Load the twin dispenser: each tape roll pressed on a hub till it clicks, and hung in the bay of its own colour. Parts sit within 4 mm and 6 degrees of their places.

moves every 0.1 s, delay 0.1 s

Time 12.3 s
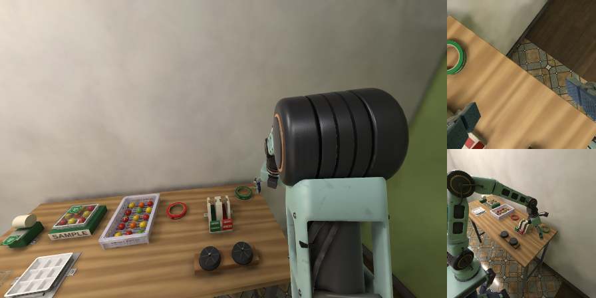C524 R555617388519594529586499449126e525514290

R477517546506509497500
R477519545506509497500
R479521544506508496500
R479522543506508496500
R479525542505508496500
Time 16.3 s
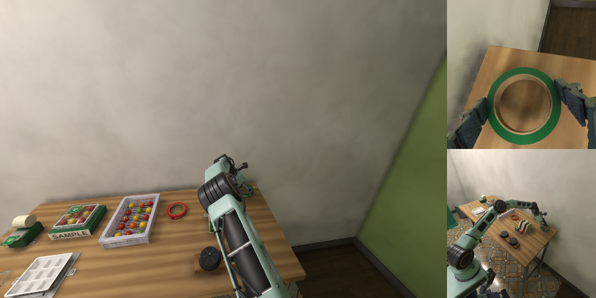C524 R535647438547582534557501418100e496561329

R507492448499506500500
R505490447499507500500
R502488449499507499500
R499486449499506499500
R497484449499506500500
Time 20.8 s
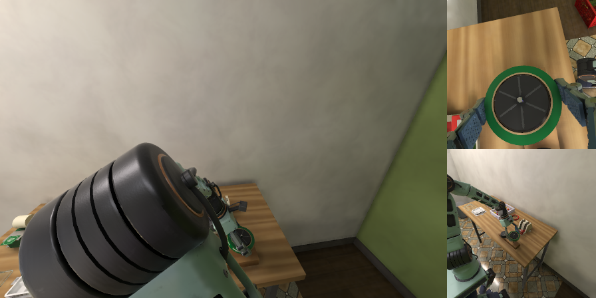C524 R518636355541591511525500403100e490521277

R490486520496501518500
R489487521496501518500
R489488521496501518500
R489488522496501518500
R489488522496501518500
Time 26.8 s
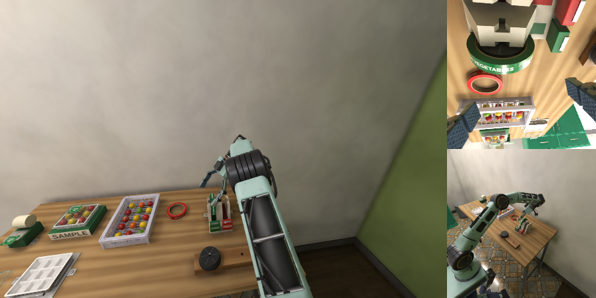C524 R482622398449582474551504414126e513549329

R489494494507486490500
R488496496508486491500
R488498498509486491500
R487499500509486491500
R486500501510486492500
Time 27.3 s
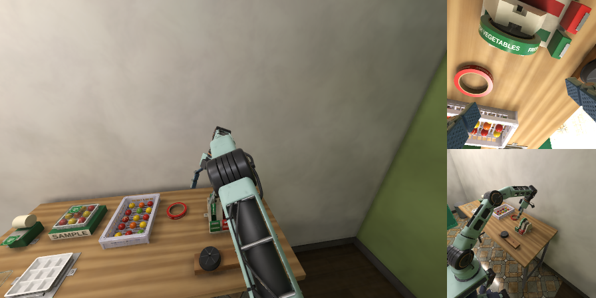C524 R477620396470592476571505430126e505547326

R486502503510487493500
R486503504510487493500e480499488
R485504506511486493500
R484505506511486494500
R485505507511486495500
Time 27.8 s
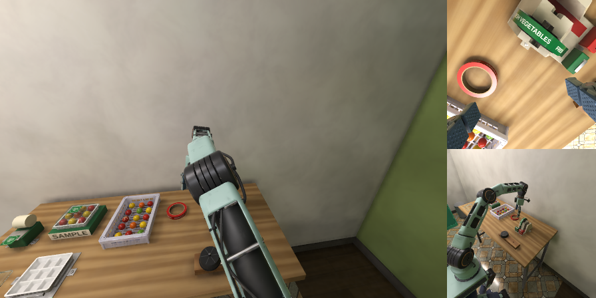C524 R469622398488599490588506452126e495547320

R485506508512486495500
R485507507512487495500
R485507507512487495500
R485508507512487496500
R485511506512487497500
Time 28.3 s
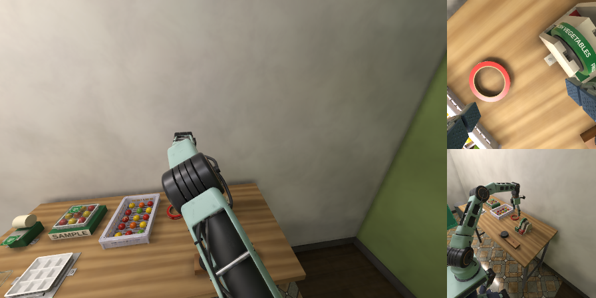C524 R460626402497599512598505481126e486544311

R485513505513486497500
R484514504513486498500
R484516503513486499500
R486519503513486499500
R486521502512487500500
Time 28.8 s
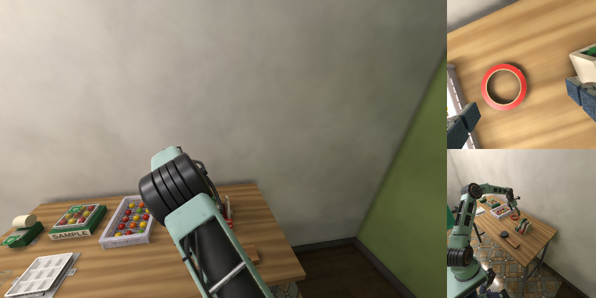C524 R452635405495594534600502508126e482540302

R486523501512486502500
R487525501512486502500
R489523500512488502500
R489519500510489502500
R492513500507492502500
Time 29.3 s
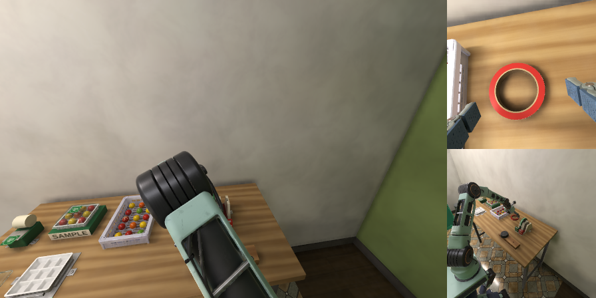C524 R445648405482584551594501533126e484538302

R496509501505495501500
R497505500
hold
hold
hold
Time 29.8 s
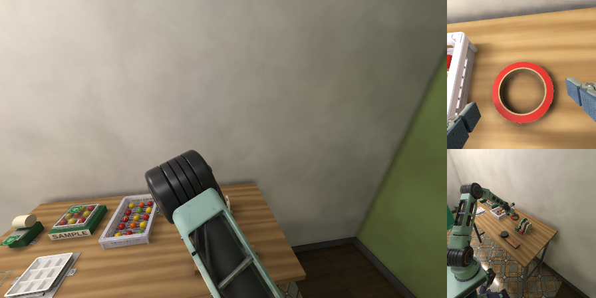C524 R443650405479582554593500537126e484539304

hold
hold
hold
hold
hold
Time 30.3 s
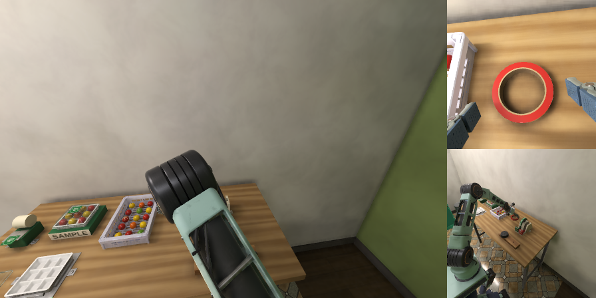C524 R443650405479582553593500537126e484539304

hold
hold
hold
hold
R499504504
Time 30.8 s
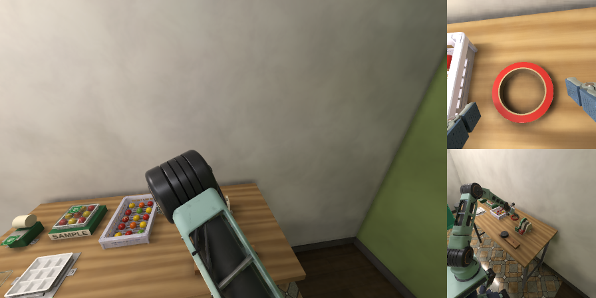C524 R443650405479582553593500537126e484539304

R497509508
R496513510
R496514510
R497512509
R498510506
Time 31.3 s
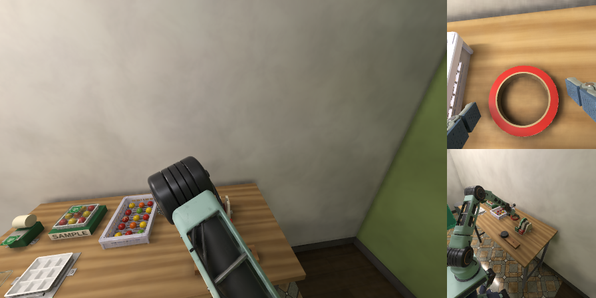C524 R441656410479582553593500537126e483545309

R499506502
hold
hold
R500500500500500500462
R500500500
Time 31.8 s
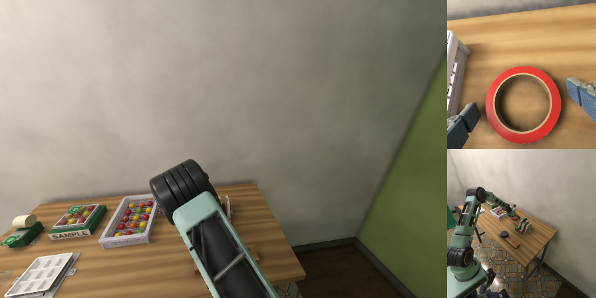C524 R441658410479582554593500537124e482546310

hold
hold
hold
hold
hold
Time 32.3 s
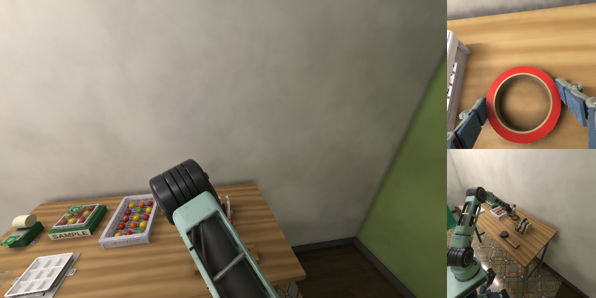C524 R441658410479582553593500537101e482546310

hold
hold
hold
hold
hold
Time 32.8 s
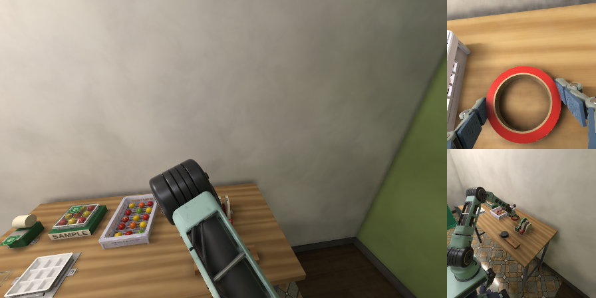C524 R441658410479582553593500537100e482546310

hold
Re506499504
hold
hold
R500494500e508495503
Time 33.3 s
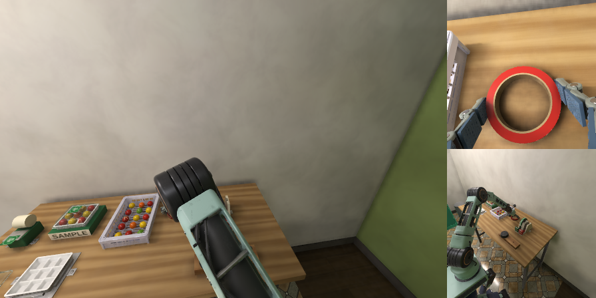C524 R441658410479582553593500537100e484546310

R500485499e509490499
R505477494500503501500e502485487
R510473486499508501500e494481474
R515479477499513500500e486482465
R520488471500516499500
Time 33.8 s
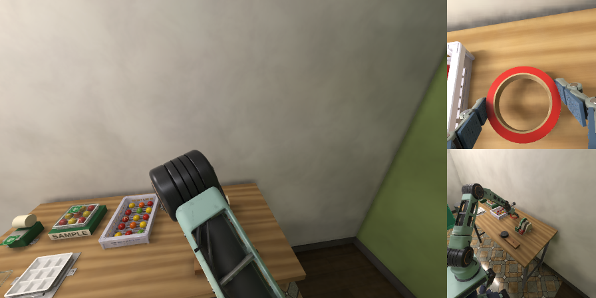C524 R444648406482582555596501529100e485539305

R522493468500518499500
R523492467500519499500
R525489466500519499500
R525487465500519499500
R525484464500519499500
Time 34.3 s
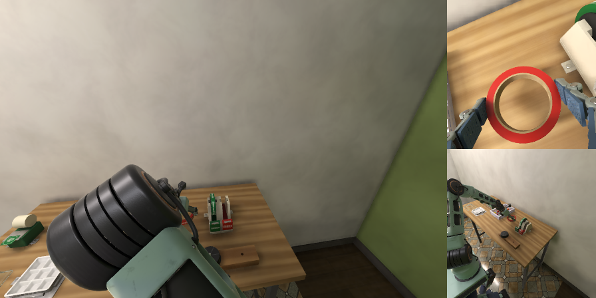C524 R458642386503582557600501493100e473533277

R526483463500519499500
R526482463500518500500
R527483463500518499500
R527486463500519499500
R526490463500519499500
